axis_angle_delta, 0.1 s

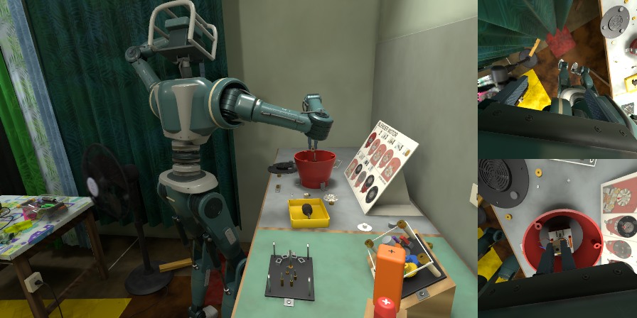R 464 -297 175, 1 0 -100, 60 -80 0, 14. L 247 252 523, 0 0 -100, 0 -100 0, 110. Base. Camera -627 -983 541, 64 70 -30, 72 -69 -8

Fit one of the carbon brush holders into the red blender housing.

right position: 0.2 -0.7 -1.5; rotation: -0.19 -0.04 -0.98 2.5; gripper: 1.1
left position: 0.0 0.0 0.0
base: 0.0 0.0 0.0
